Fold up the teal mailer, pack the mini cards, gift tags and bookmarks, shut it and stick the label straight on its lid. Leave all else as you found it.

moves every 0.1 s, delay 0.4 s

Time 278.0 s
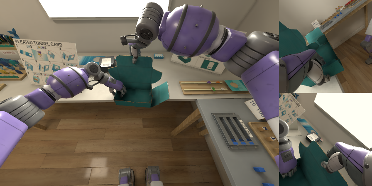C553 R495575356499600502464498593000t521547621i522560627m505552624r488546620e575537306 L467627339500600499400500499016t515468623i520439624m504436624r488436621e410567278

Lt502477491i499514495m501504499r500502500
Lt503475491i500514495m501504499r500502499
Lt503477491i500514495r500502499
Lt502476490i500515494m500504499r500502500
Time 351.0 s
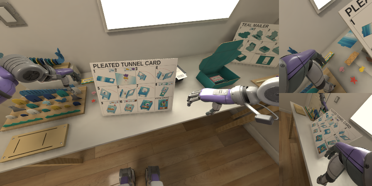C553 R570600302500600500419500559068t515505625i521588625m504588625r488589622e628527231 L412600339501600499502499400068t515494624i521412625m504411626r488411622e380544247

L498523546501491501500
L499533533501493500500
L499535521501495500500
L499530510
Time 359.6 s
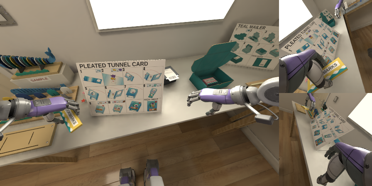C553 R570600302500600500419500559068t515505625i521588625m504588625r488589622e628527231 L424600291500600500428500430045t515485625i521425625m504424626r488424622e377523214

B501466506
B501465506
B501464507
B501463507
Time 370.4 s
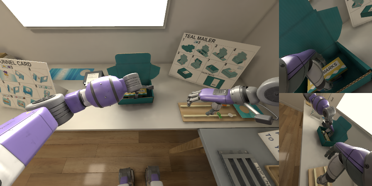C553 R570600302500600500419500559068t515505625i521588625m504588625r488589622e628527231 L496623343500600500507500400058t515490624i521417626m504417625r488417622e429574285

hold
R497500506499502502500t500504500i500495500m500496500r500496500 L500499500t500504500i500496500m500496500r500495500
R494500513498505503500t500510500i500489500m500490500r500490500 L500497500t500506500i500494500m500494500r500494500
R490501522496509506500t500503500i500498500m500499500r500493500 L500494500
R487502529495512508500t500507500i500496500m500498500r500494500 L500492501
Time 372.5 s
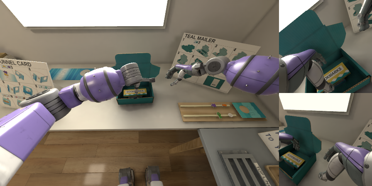C553 R545602350451586488476500597045t515517625i521577625m504577625r488578622e616544272 L495610341500600500508500400070t515496624i521411626m504411625r488410622e427570287

L460504517499497500500e474491486
R499500501 L460505524499498500500e477490488
R500501500 L467505521
L478503514500499500500
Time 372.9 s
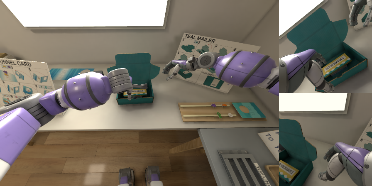C553 R542602361448584489479500598045t515517625i521577625m504577625r488578622e610546279 L485607330500600499510499401070t515496624i521411626m504411625r488410622e415569281

L489501507
hold
hold
hold
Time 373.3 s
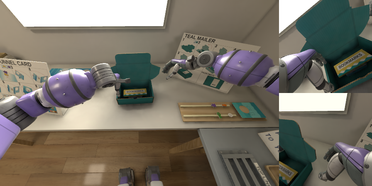C553 R542602362448585489479500598045t515517625i521577625m504577625r488578622e609546280 L469609338501600498513498401070t515496624i521411626m504411625r488410622e406565276

R494500500 L501503500
R487500500 L501506500
R482500499 L500509500
R482500499 L500511499
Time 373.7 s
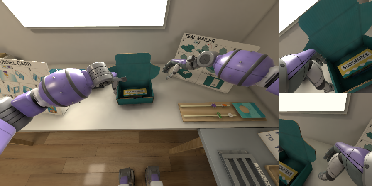C553 R542602362448585489479500598045t515517625i521577625m504577625r488578622e609546280 L466609340501600498514498401070t515496624i521411626m504411625r488410622e405565275

R488500499 L500513499
R496500499 L500512500
R498500495 L500514499i500499500
R496501490 L499517499
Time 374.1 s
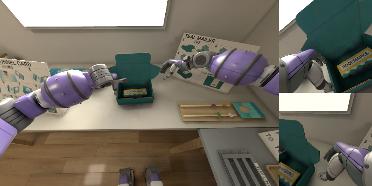C553 R537602361448585489479500598045t515517625i521577625m504577625r488578622e608547282 L466612340500600498514498401070t515496624i521411626m504411625r488410622e405566275

R493502482 Li500498500
R489502476 L498516498497499501500
R482502475 Lt500498501i500496500
R476501480
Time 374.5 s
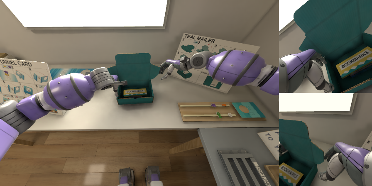C553 R534602360448585489479500598045t515517625i521577625m504577625r488578622e607547283 L466614341501600501514501401070t515496624i521412625m504411625r488410622e405568275

R470500487i501498500e494502507 Lt501498501
R468499495e488502514 Li501495501
R473499500e489503513 Lt502498501
R486500500e494503506
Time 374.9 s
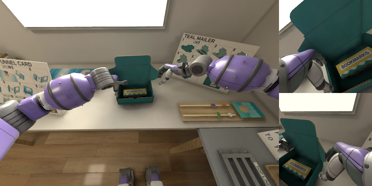C553 R529602350448585490479499598046t515517625i520578625m504577625r488578622e610546280 L466614341501600501514500401070t514497624i520413625m504411625r488410622e405568275

R505499495 L498516498i502494500
R520496490500500499500 Lt502497500i501499500m500501500
R525488494500501495500 Lt501492500i500503500m500503500
R521476505501502491500 Lt501487500i500506500m500504500
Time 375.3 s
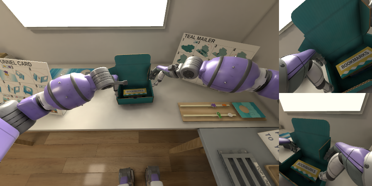C553 R518602347448585489479500598045t515517625i521576625m504577625r488578622e607547283 L466614341501600501514501401070t514496625i520413626m504411625r488410622e406568275

R514465516502502486500
R508459523503503483500i500501500 Lt501489500i500504500
R501456526503504482500 Lt501492500i500503500m500499500
R493458525502504483500e477475529 Lt501494500i501502500
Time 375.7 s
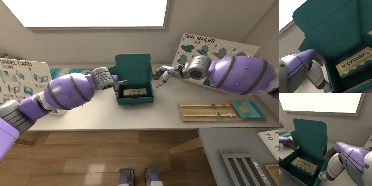C553 R526598345452587490480500598045t515517625i521576625m504577625r488578622e611545279 L466614341501600500514500401069t514496625i520413626m504412625r488410622e405568275

R480458525502504483500 Li501501500m500498500
R469461523501504484500 Lt501495501i501500501
R462464522501504486500 Lt501496501m500498500
R460469519501504488500
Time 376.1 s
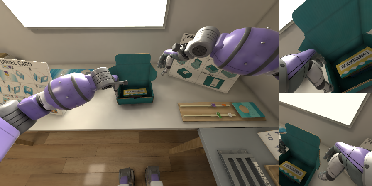C553 R530582353473596496485500599045t515517625i521577625m504577625r488578622e608538284 L466614341501600500514500401068t514496624i520413625m504414625r488410622e406568275

R455481512501502492500 Lt501497500i500499500
R451494505501501495500e455490518 Lt501496500
R455502501e462494513 Lt501493500i500501500m500501500
R464503500e471496508 Lt501494501i501500501
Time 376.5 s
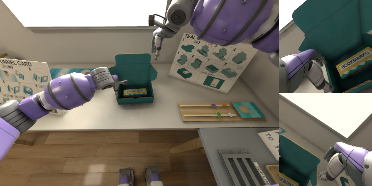C553 R516564363496600499492501600045t515517625i521577625m504577625r488578622e585524302 L466614341501600500514500401069t514497625i520413625m504412625r488410622e406568275

R480503500 Lt501495501
R493502501 Lt501496500m500499500
Lt501497500i500499500
Lt501496500
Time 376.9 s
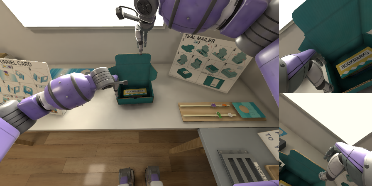C553 R500562363500600500493500600045t515517625i521577625m504577625r488578622e572522307 L467614341501600500514500401070t514497624i520413625m504412625r488410622e406568275

Lt501497500
hold
R499501503
R499502504
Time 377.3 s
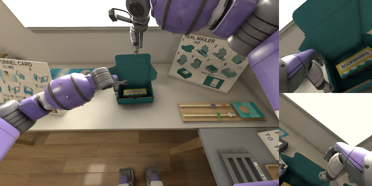C553 R496563363500600500493500600045t515517625i521577625m504577625r488578622e567522308 L466614341501600500514500401070t514497624i520413625m504411625r488410622e406568275

R499502504 Lt501498501
hold
hold
Li501498500
R499503501t500504500i500497500m500497500r500496500
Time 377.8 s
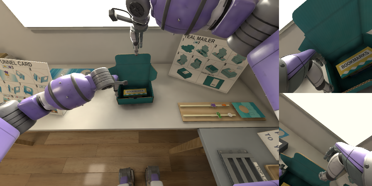C553 R496563364500600500493500600045t515517625i521577625m504577625r488578622e567522308 L466614341501600501514500401070t514497624i520413625m504411625r488410622e406568275

R496512500t500505500i500495500m500495500r500495500
R494521500t500505500m500495500r500495500 Lt501498500
R492524499t500505500i500495500m500495500r500494500
R493520499t500505500i500495500m500495500r500494500
R496512500t500505500m500495500r500494500
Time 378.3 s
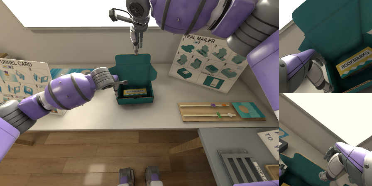C553 R496563364500600500493500600044t515517625i521576625m504576625r488577622e567522308 L466614341501600500514500401070t514497624i520413625m504411625r488410622e406568275

Rt500505500i500495500m500495500r500494500
Rt500505500i500495500m500495500r500494500
Rt500505500i500495500m500495500r500494500
Rt500505500i500495500m500495500r500494500
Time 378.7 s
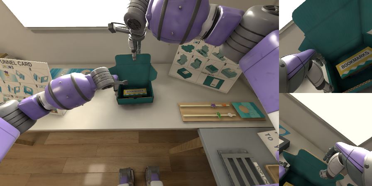C553 R493571363500600500493500600031t515524625i521570625m504570625r488570622e565526309 L466614341501600500514500401070t514497624i521413625m504411625r488410622e406568275

Rt500505500i500495500m500495500r500494500
Rt500505500i500495500m500495500r500494500
Rt499505500i500495500m500495500r500494500
Rt499506500i500495500m500495500r500494500
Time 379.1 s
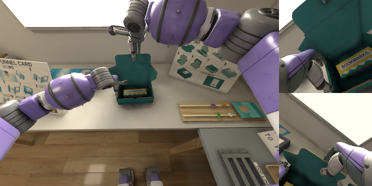C553 R493572363500600500493500600019t515529625i521564625m504563625r488562622e565527309 L466614341501600500514500401070t514497624i521413625m504411625r488410622e406568275

Rt500506500i500495500m500495500
Rt500506500i500495500m500495500r500499499
Rt501507498i500497499m500499499r500497499
R499502502t502517494i499493497m500497498r500496498
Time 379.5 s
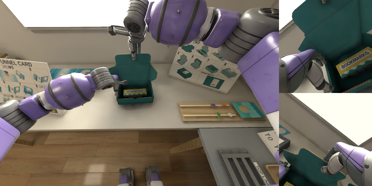C553 R493572363500600500493500600007t515535625i521558625m504557626r488555622e565527309 L466614341501600500514500401070t514497624i521413625m504411625r488410622e406568275

R499504502t503525488i499489494m500494496
R499505502t503526488i499488494m501493496r501494497
R500506502t503526488i499487494m501492496
hold
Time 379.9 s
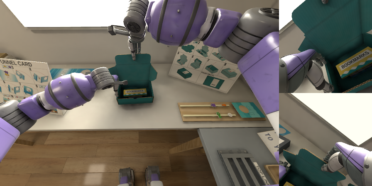C553 R493572363500600500493500600000t515538626i521553626m504553626r488553622e565527309 L466614341501600500514500401070t514497624i521413625m504411625r488410622e406568275

Rr501495498
hold
hold
R499506501 L498509498
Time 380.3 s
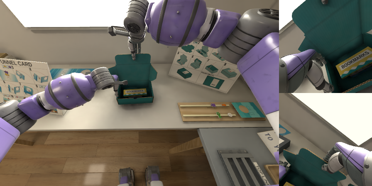C553 R493573363500600500492500600000t515540624i521552625m504553625r487553622e565527309 L466614341501600500514500401070t514497624i521412625m504411625r488410622e406568275

L498503498t501499500m500499500r500499500
L497494499t501501500i500498501m500498500r500498500
L495485500499501498500t501502500i500498501
L488483503500503493500t500502500e482487492
R500505500 L480487505500504488500
L475492506500505485500
L473493507501506483500
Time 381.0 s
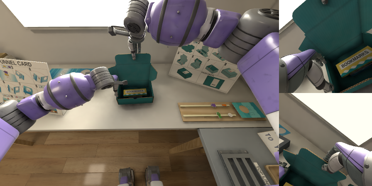C553 R493573363500600500493500600000t515540624i521552625m504553625r487553622e565527309 L466613340500600499514499401070t515496624i521410625m504410625r488410622e405567274

L473494506501506483500
R499506499 L473494506501506483500
L473494507501506483500
L473494509501505483500
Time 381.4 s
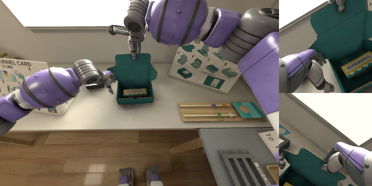C553 R493572363500600500492500600000t515540624i521552625m504553625r487553622e566527309 L459607341515599498508497400073t515497624i521409626m504409625r488409622e396562268

R500506500 L477494515501504485500
L483496522500503489500
L492499526500502494500
L499501526
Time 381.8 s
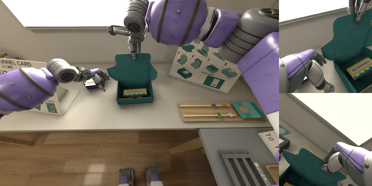C553 R493572363500600501493499600000t515540624i521552625m504553625r487553622e565527309 L449604344538592498499498400073t515497624i521409626m504409625r488409622e388557258

L502501517e509501514
L501500507e503498506
L500500501e500498501
L500502500500500500500
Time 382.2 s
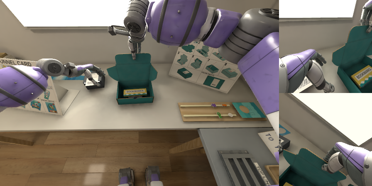C553 R493572363500600501493499600000t515540624i521552625m504553625r487553622e566527309 L442602352553585496494499400073t515497624i521409626m504409625r488409622e389558260

hold
hold
hold
hold
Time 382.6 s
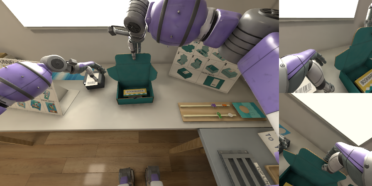C553 R493572363500600501492499600000t515540624i521552625m504553625r487553622e565527309 L443602356553585496494500400073t515497624i521409626m504409625r488409622e391558263

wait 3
Lt500494500i500504500m500506500r500506500
L499501501t500488500i500510500m500511500r500511500
Lt500487500i500510500m500512500r500512500
Lt500495500i500510500m500505500r500505500
L500501500t500497500i500504500m500504500r500504500
Lt500501500i500500499m500501500
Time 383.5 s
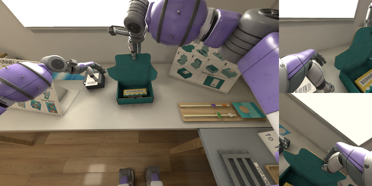C553 R493573363500600500492500600000t515540624i521552625m504553625r487553622e565527309 L443602356553585496493500400072t515496624i521410626m504410625r488410622e391558263

Lt500495500i500502500m500503500
Lt500499500i500502500m500501500
Rm500493497r501494497 Lt500497500m500501500
Lt500499500
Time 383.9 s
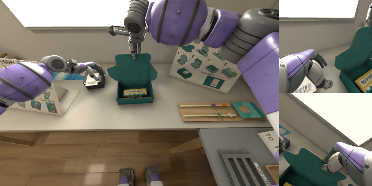C553 R493573363500600500492500600000t515540624i521552625m504553625r487553622e565527309 L442602356553585496493500400050t515486624i521421626m504421625r488420622e391558263

L501500501t500499500
L503500501
L511501500t500501500
L521501498
L524501491
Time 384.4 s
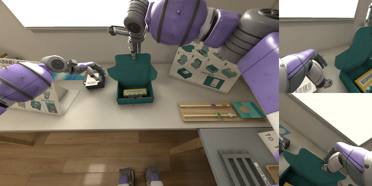C553 R493573363500600500492500600000t515540624i521552625m504553625r487553622e566527309 L442602356553585496493500400045t515483624i521423626m504423625r488422622e391558263

L520501480
L517502473
L519502473
L524502479
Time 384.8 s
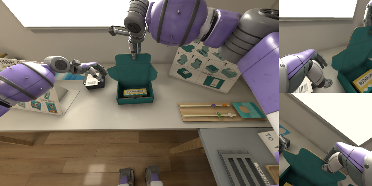C553 R493573363500600500492500600000t515540624i521552625m504553625r487553622e566527309 L447602356553585496493500400045t515483624i521423626m504423625r488422622e392559264

R500505500 L530501487i501502500
L531500495i501502500
L529500502
R500506500 L519500501
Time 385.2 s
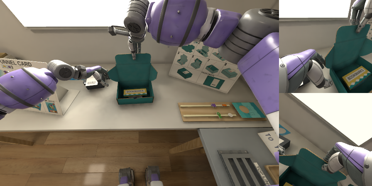C553 R493573363500600500493500600000t515540624i521552625m504553625r487553622e566527309 L455603347553585497494500400046t515484624i520422626m504423625r488422622e389559260

L502500495
L486499489500502500500i501499500e488490488
R500505499 L476498485500503500500e483484482
L476497490499507502500
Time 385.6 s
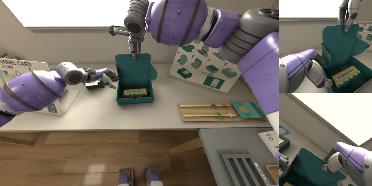C553 R493572363500600500492500600000t515540624i521552625m504553625r487553622e566527309 L467603343553585497494500400045t515484624i521424625m504423625r488422622e392562262

R500506500 L481497500497513503500i500499500
L487496509497516504500
L490495512497518504500
L490494512498519504500
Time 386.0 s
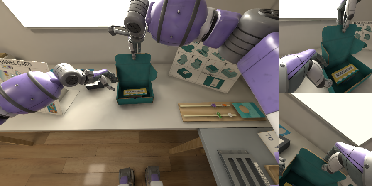C553 R493573363500600500492500600000t515540624i521552625m504553625r487553622e566527309 L463602339553585496492500400045t515484624i521424625m504423625r488422622e389559258

L490494513498519504500i500497500
L490494513498518505500i500496500
L491494512497518505500
L491494516498516504500i500495501
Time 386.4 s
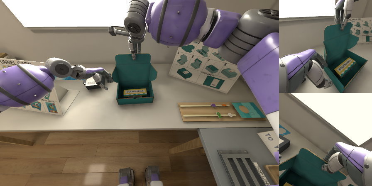C553 R493573363500600501492499600000t515540624i521552625m504553625r487553622e566527309 L456601340546587482471495404044t515484624i521426625m504423625r488422622e389556261

L492493525498513503500i500495501
L494492532499509503500i500494501
Rr501496498 L497493534i500498500
L498497526i500502500
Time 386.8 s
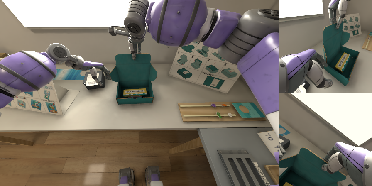C553 R493573363500600501493499600000t515540624i521553625m504553625r487552621e566527309 L451598344533589468447489416044t515484624i521426625m504423625r488422622e395555271

L499499513
hold
Rr500497499
R499505500
